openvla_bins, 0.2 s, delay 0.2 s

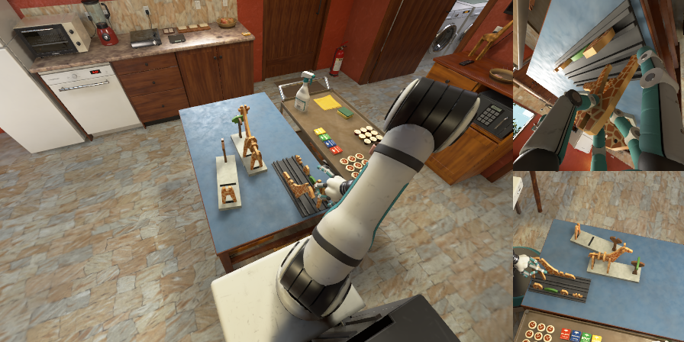R 284 78 941, -37 6 93, -89 27 -37, 7, tips 0 -12 145, 90 -29 145, 6 10 146, -6 10 146, -90 -29 145. Base. Camera 930, 0 -63 -78

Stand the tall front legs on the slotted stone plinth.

134 116 109 126 139 132 30 128 128 128 128 128 128 128 128 128 128 128 128 128 128 128 128 128 128
